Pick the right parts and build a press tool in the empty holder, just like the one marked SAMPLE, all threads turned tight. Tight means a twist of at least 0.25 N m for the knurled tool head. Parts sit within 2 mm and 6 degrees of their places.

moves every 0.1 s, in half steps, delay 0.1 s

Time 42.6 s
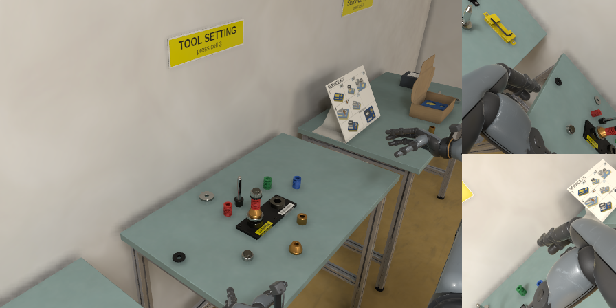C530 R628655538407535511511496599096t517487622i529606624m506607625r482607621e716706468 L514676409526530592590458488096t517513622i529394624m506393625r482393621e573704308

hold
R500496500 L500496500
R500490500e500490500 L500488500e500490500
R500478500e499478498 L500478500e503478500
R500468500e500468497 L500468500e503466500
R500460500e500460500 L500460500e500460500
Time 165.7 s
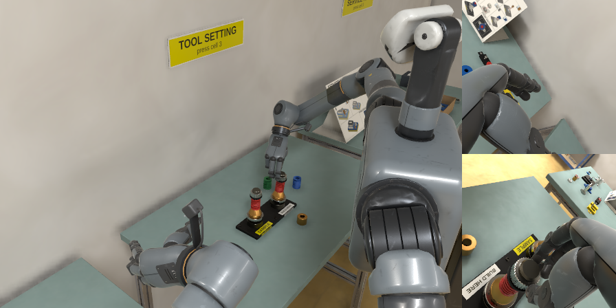C530 R543701566500600500461500408021t514528623i526570625m506561622r486543556e609605550 L471624392497530595589458516096t517513622i529394623m506393625r482393621e559651314

Rt500499499i500502500m500501500
Rt501499500i500502500m500502500
R506500497t502499500i500502500m500503500
R504502497t502496500i500504500m500507500r500500501 L501500498
Rt503489501i501509500m500516502r500499505
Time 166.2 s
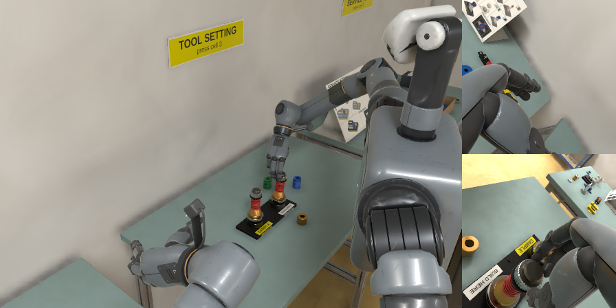C530 R544701566500600500461500408028t513525622i526574625m506564622r486543556e610605550 L472624392497530595589458516096t517513622i529394623m506393625r482393621e559651314

Rt504487501i501506500m500518502
Rt503491501i500502500m500511502r500499505
Rt501497501i500498500m500503501r500499505
Rt500501500m500498500r500499505 L500500500
Rm500498500
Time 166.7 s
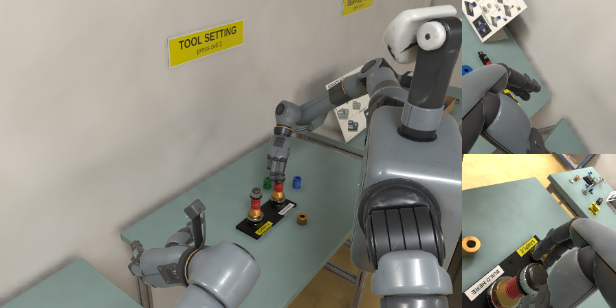C530 R544701565500600500462500408051t517513624i527580625m506581625r487541564e610605550 L472624392497530595589458516096t517513622i529394623m506393625r482393621e559651314

hold
hold
Rt500505500i499495500m500495500
Rt500510500i499489500m500490500
Rt500511500i499488500m500488500
R500500500500502500500t500511500m500489500
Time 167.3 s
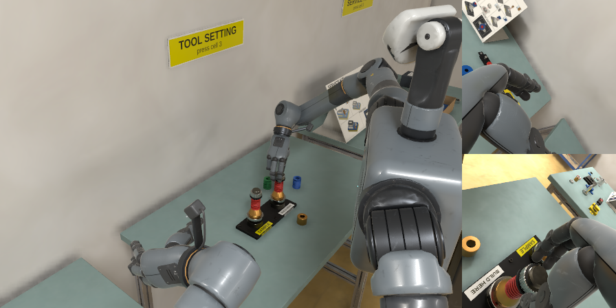C530 R544701565500600500462500408036t517520624i526572625m506573624r487541566e609605550 L472624392497530595589458516096t517513622i529394623m506393625r482393621e560651314

Rt500498500i500499499m500495500
R500500500500504500500t501509498i499493498m500497498r500500499
R500500500500506500500t502521494i499488497m500492496r500500497
R500500500500514500500t503527493i499487497m500491496
R500498500500536500500t503525493i499487497m500490496r500500497
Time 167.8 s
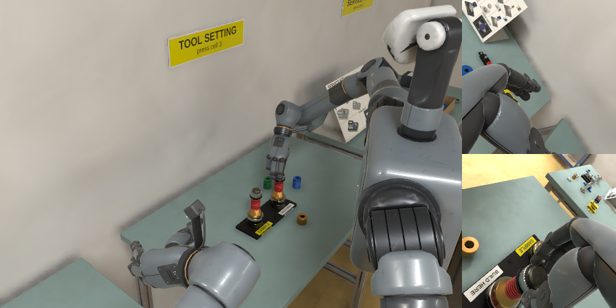C530 R544701565500600500458500409030t516522623i526569625m506568624r487541564e610604550 L472624392497530595589458516096t517513622i529394623m506393625r482393621e560651314

R500498500502560501500t504527492i499484496m500488496r500500497
R498498499501572503500t506529491i499483495m500487495
R500498500501570503500r500500497
R499498502500544500500t511529491
R498498504500518500500t513529491i499486496r500501497
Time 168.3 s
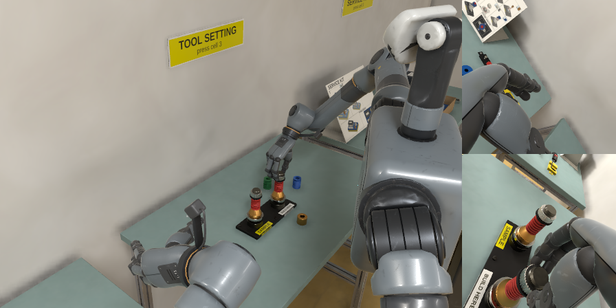C530 R544701565500600500418500443029t509523623i525567625m506568624r487541560e616594547 L472624392497530595589458516096t517513622i529394623m506393625r482393621e560651314

hold
R498498504502502501500t514527492r500501498
hold
Rt510523494i499486496m500491497r500501499
Rt504511498i499493499m500497499
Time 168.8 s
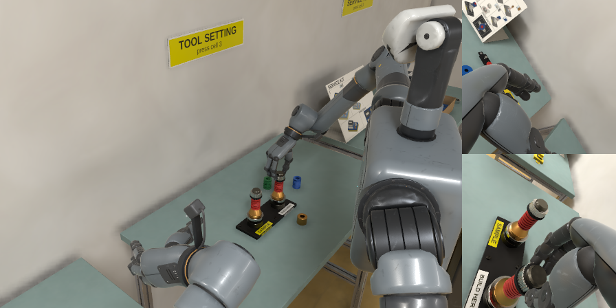C530 R544701566500600500416500446028t514523623i526569625m506566624r487542557e616593547 L472624392497530595589458516096t517513622i529394623m506393625r482393621e560651314

Rt499500500i500501500m500501500r500500501
Rt499499500m500502500r500499501
R502500496t499499500i500502500m500502500
Rt500498500i500502500m500503500
Rt500497500i500504500m500504500
Rt503492499i501508499m500511500r500499504
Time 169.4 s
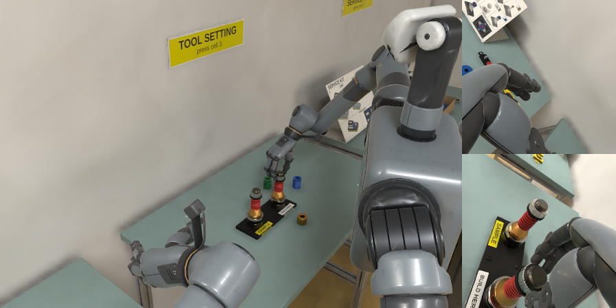C530 R544701565500600500415500447035t512520623i526572625m506570624r487542558e616593547 L472624392497530595589458516096t517513622i529394623m506393625r482393621e560651314

Rt504493500i501508500r500499505
Rr500499506
Ri500502500r500500505
Rt501500501
Rt501501500r500500502
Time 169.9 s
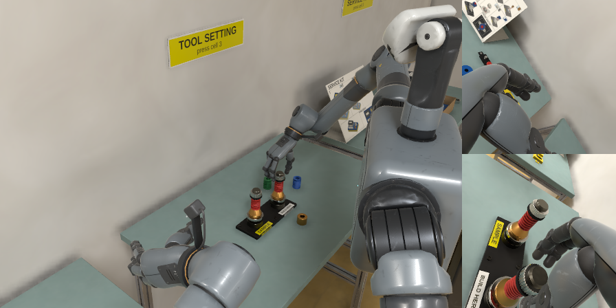C530 R544701565500600500415500447051t516512623i527580625m506580624r487540565e616593547 L472624392497530595589458516096t517513622i529394623m506393625r482393621e560651314

Rm500500501
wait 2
R500500500500494500500
R500500500500480500500
R498498499500446500500
R500500500500414500500
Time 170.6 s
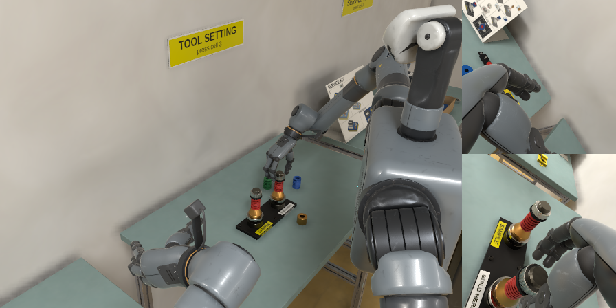C530 R544701565499600501423500437050t517514623i527580625m506580625r487540566e615597548 L472624392497530595589458516096t517513622i529394623m506393625r482393621e560651314

R502502501499400497500e453568516
R504502502499404497500
R499498502499438497500
hold
hold
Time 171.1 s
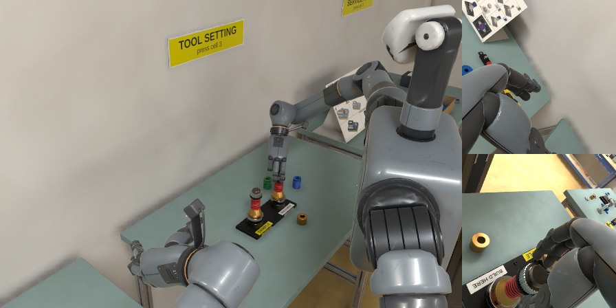C530 R544701565499600500484500401050t517514623i527580625m506580625r487540566e606608551 L472624392497530595589458516096t517513622i529394623m506393625r482393621e560651314

R503500499500500500500
hold
Rt500503500i500497500m500497500
R500500500t500508500i499492500m500491500
Rt500512500i499488500m500488500
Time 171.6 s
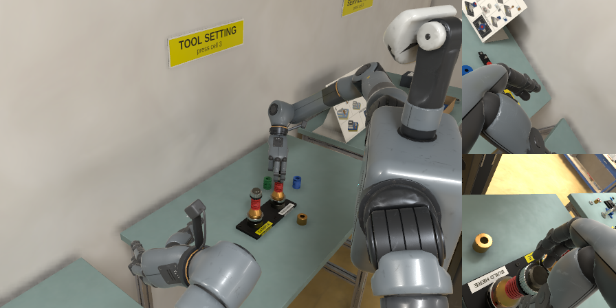C530 R544701565500600500484500401047t517515623i526579625m506579625r487540566e606609551 L472624392497530595589458516096t517513622i529394623m506393625r482393621e560651314

R503500499500502500500t500511500i499488500m500487500
Rt500510500i499494500m500494500
R502500501500502500500t501504499i500497499m500498498
R502502501500504500500t502515496i499493497m500494496r500500498
R502502501500506500500t503525492i499487496m500488494r500500497
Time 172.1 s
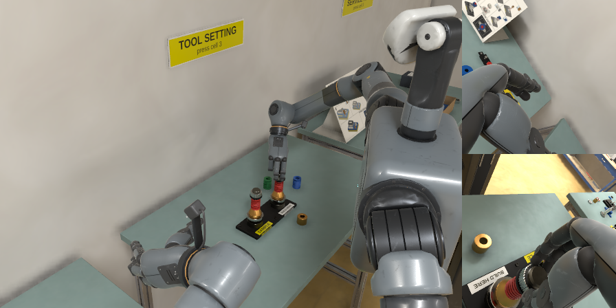C530 R544701565500600500483500401032t516521624i526570625m506570625r487540566e606608551 L472624392497530595589458516096t517513622i529394623m506393625r482393621e560651314

R502500501500514500500t504528491i499486496m500487495
R501498498500544500500i499485496m500486495r500500497
R501498498502574501500r500500497
R498498499502588501500t508527492m500485495
R497498501501586503500r500500497
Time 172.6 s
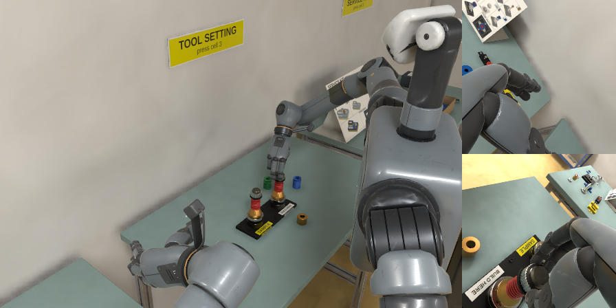C530 R545701565500600500446500416029t511523623i525568624m506569624r487540562e613600549 L472624392497530595589458516096t517513622i529394623m506393625r482393621e559651314

R498498504499556502500t513528492i499487497
R502498501500522500500
Rt515527492m500489496r500501498
R506500497t512525493i499484496m500494498
R506500497500502500500t511523493r500501498 L503498499
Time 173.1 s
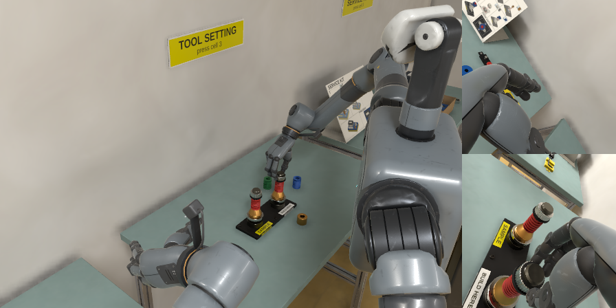C530 R544701566500600500422500438025t513525623i526570625m506564623r487541558e615595548 L472624392497530595589458516096t517513622i529394623m506393625r482393621e560651314

Ri499484495m500495498r500501499
R505500496t508516496i499489497m500496499
R505500496500500500500t502505499i500497499m500499499
R505500496500498500500t500499500i500501500m500501500r500499501
R503500495500492500500t500498500i500501500m500501500 L504500497
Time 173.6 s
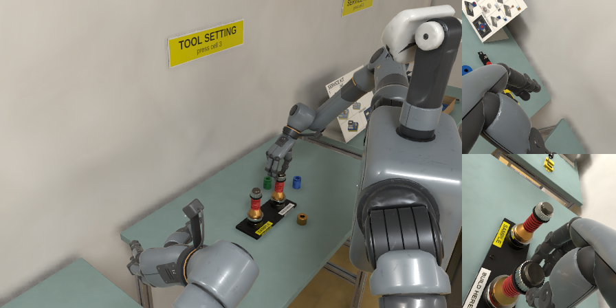C530 R544701566500600500422500438027t512524623i526572625m506565623r487542557e615595548 L472624392497530595589458516096t517513622i529394623m506393625r482393621e559651314

R502500496500482500500t501498500i500501500m500502500
R501500498500460500500t501498500i500502500m500502500
R500500500500440500500t502494500i501506500m500508500r500500502
R500500500499432497500t503493501i501507500m500511501r500499505
R502500501499436497500t503495501i500504500m500511501r500499506
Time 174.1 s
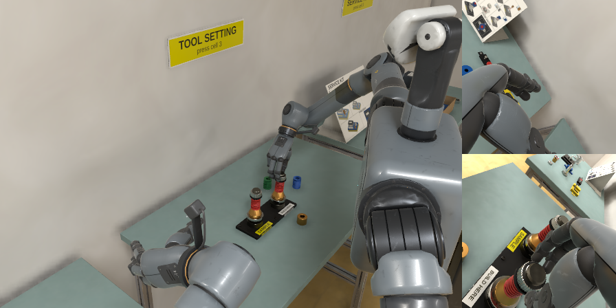C530 R545701565499600500454500411041t514518623i526578625m506573624r487541560e611604550 L472624392497530595589458516096t517513622i529394623m506393625r482393621e559651314

R502500501501462498500i500500499m500506501r500500506
R500500500500488500500t502500500i500498500m500501500r500500504
Rm500498500
hold
Rt500504500i500497500m500497500r500500501
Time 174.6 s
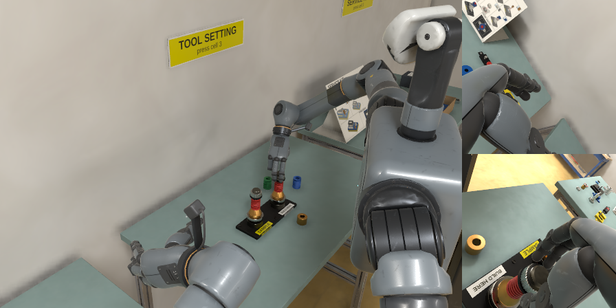C530 R545701565499600500469500405044t517516624i526577625m506577624r487540566e609607550 L472624392497530595589458516096t517513622i529394623m506393625r482393621e559651314

R498500499t500510500i499492500m500492500
R499498497t500512500i499488500m500488500
Rt500501500i500499500m500499500
R501498498500502500500t501508498i500497499m500498499r500500499
R501500498500504500500t502520494i500493497m500494496r500500497
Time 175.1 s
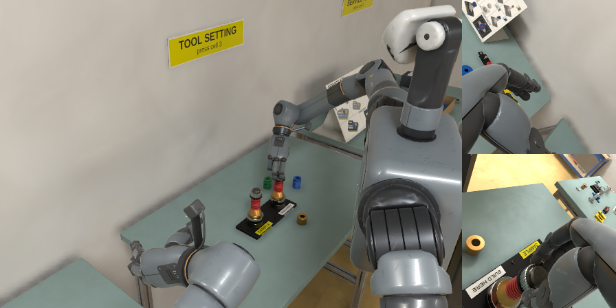C530 R545701565500600500469500405033t516522624i526571625m506572625r487540567e609606550 L472624392497530595589458516096t517513622i529394623m506393625r482393621e559651314

R501500498500504500500t503528491i499487496m500488495
R500498500500506500500r500500497
R500498500500510500500t503526492i499485497m500486496r500500497
R501498498500522500500r500500497
R502498496500532500500r500500497
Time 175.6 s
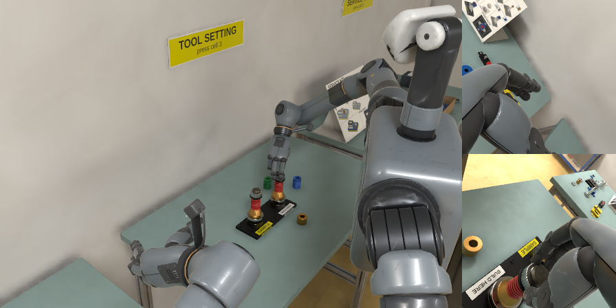C530 R545701565500600500459500409029t515524623i526570625m506571624r487540562e611605550 L472624392497530595589458516096t517513622i529394623m506393625r482393621e559651314

R502498496500536500500t505527491r500500497
R501498498500538500500
R499498497502538501500t510527491i499488496r500501497
R496498498502538501500
R496498498500540500500t513527492i499490497m500487495
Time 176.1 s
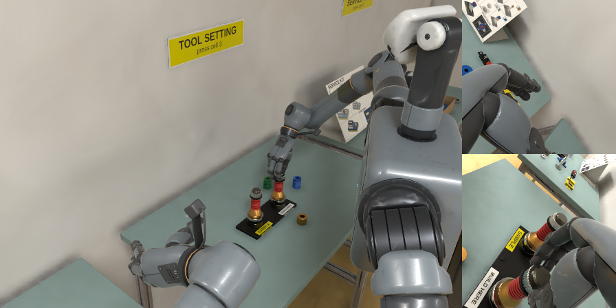C530 R545701564500600500431500427029t509524623i525567624m506571624r487541558e615598548 L472624392497530595589458516096t517513622i529394623m506393625r482393621e559651314

R498498499500536500500t514527492r500501499
R498498499502522501500
L498500499
R496498503t504526492i499493498m500485495r500501500
hold
